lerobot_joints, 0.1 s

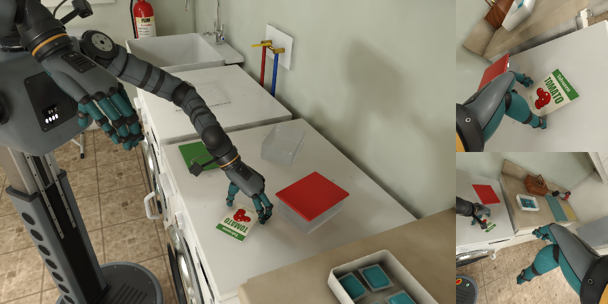R joints 124 43 -76 126 -84 101 -96, 347 -93 355, 0 0 -100, 100 0 0, 96, tips 15 -12 123, 21 106 124, 4 106 125, -13 107 122, -28 104 102. L joints 45 38 -59 95 29 -64 42, 523 140 13, 3 4 -100, -99 16 -2, 91, tips 15 7 124, 24 -100 126, 7 -100 125, -10 -40 66, -21 -39 59. Torso joints 769. Camera 724 -445 646, -33 74 -58, 91 41 1
{"right_j1.pos": 124.4, "right_j2.pos": 42.9, "right_j3.pos": -76.0, "right_j4.pos": 126.5, "right_j5.pos": -84.3, "right_j6.pos": 101.0, "right_j7.pos": -96.2, "right_grip.pos": 100, "right_thumb_x.pos": 14.9, "right_thumb_y.pos": -12.0, "right_thumb_z.pos": 123.1, "right_index_x.pos": 21.1, "right_index_y.pos": 105.6, "right_index_z.pos": 124.2, "right_middle_x.pos": 3.9, "right_middle_y.pos": 106.3, "right_middle_z.pos": 125.3, "right_ring_x.pos": -12.5, "right_ring_y.pos": 106.7, "right_ring_z.pos": 121.6, "right_little_x.pos": -28.2, "right_little_y.pos": 104.3, "right_little_z.pos": 102.2, "left_j1.pos": 45.1, "left_j2.pos": 37.7, "left_j3.pos": -58.9, "left_j4.pos": 94.8, "left_j5.pos": 29.2, "left_j6.pos": -64.2, "left_j7.pos": 42.3, "left_grip.pos": 95, "left_thumb_x.pos": 15.0, "left_thumb_y.pos": 6.7, "left_thumb_z.pos": 124.4, "left_index_x.pos": 23.7, "left_index_y.pos": -99.7, "left_index_z.pos": 125.5, "left_middle_x.pos": 6.8, "left_middle_y.pos": -99.6, "left_middle_z.pos": 125.2, "left_ring_x.pos": -10.1, "left_ring_y.pos": -40.3, "left_ring_z.pos": 66.2, "left_little_x.pos": -21.4, "left_little_y.pos": -38.5, "left_little_z.pos": 59.3, "t1.pos": 768.8}

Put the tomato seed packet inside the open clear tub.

{"right_j1.pos": 124.4, "right_j2.pos": 42.9, "right_j3.pos": -76.1, "right_j4.pos": 126.4, "right_j5.pos": -84.4, "right_j6.pos": 100.9, "right_j7.pos": -96.3, "right_grip.pos": 100, "right_thumb_x.pos": 14.9, "right_thumb_y.pos": -12.0, "right_thumb_z.pos": 123.1, "right_index_x.pos": 21.1, "right_index_y.pos": 105.6, "right_index_z.pos": 124.3, "right_middle_x.pos": 3.9, "right_middle_y.pos": 106.3, "right_middle_z.pos": 125.3, "right_ring_x.pos": -12.6, "right_ring_y.pos": 106.7, "right_ring_z.pos": 121.6, "right_little_x.pos": -28.2, "right_little_y.pos": 104.3, "right_little_z.pos": 102.2, "left_j1.pos": 45.0, "left_j2.pos": 37.6, "left_j3.pos": -59.0, "left_j4.pos": 94.5, "left_j5.pos": 29.2, "left_j6.pos": -64.1, "left_j7.pos": 42.3, "left_grip.pos": 91, "left_thumb_x.pos": 15.0, "left_thumb_y.pos": 3.7, "left_thumb_z.pos": 124.4, "left_index_x.pos": 23.6, "left_index_y.pos": -97.7, "left_index_z.pos": 125.5, "left_middle_x.pos": 5.7, "left_middle_y.pos": -96.7, "left_middle_z.pos": 125.2, "left_ring_x.pos": -10.1, "left_ring_y.pos": -40.3, "left_ring_z.pos": 66.4, "left_little_x.pos": -21.1, "left_little_y.pos": -38.6, "left_little_z.pos": 59.3, "t1.pos": 768.6}
